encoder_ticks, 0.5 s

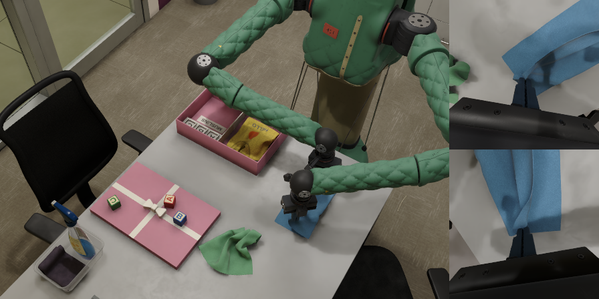R joints 84 13 -100 108 -101 71 97, 594 209 809, 0 18 -98, -1 -98 -18, 2. L joints 90 43 -104 99 87 -76 -78, 803 199 821, 1 0 -100, -71 71 0, 2. Torso joints 612. Base. Camera 1670 474 2324, -51 -34 -79, -56 83 1
3008,2191,913,3277,903,2858,3155,2,3075,2532,868,3174,3040,1180,1158,2,612,0,0,2048

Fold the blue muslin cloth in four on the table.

2989,2222,908,3295,876,2827,3146,0,3057,2509,867,3164,3025,1192,1175,0,612,0,0,2048
